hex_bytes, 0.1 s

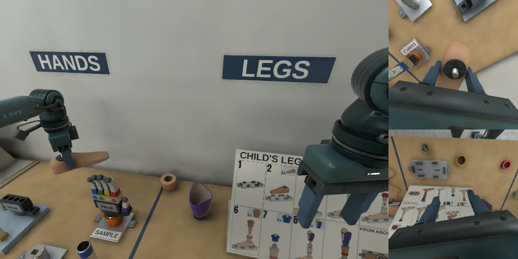R 206 251 185, 0 100 -1, -100 0 -7, 63. L -416 377 487, -2 100 -1, -56 0 83, 53. Base. Camera 569, 0 47 88, 100 0 0

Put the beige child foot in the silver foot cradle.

8008008008008008006C57FB7E86F98037F9A089A2800800800
